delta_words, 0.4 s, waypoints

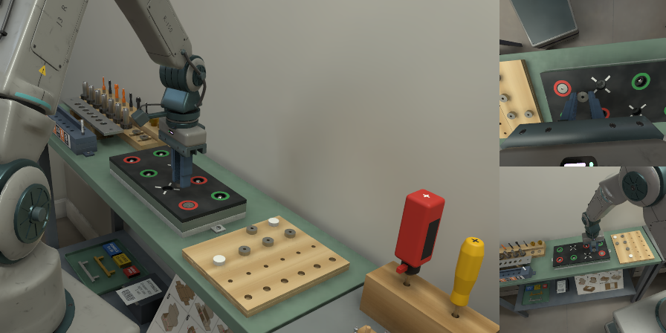R -112 470 946, 0 100 0, -60 0 80, 21. Base. Camera 552, 3 42 91, 100 -6 0

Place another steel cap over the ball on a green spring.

R left 57 away 65 tipaway 0 close 9 B500500500
